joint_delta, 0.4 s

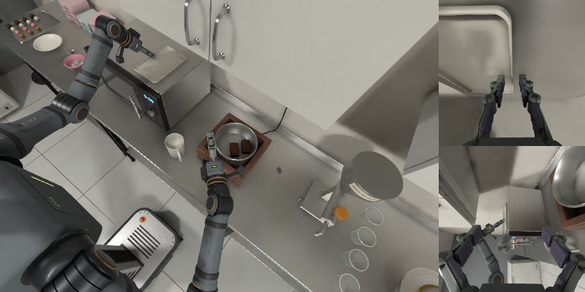R joints -4 52 123 90 -30 50, 545 -175 1217, 71 69 -15, -4 -18 -98, 106. L joints 57 18 66 18 -88 -6, 742 352 1198, 58 -2 -81, 0 100 -3, 28. Torso joints 841. Camera 262 -368 1860, 40 23 -89, 60 -79 7

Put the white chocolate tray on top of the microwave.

R499502501501502500500 L487508563509451517508
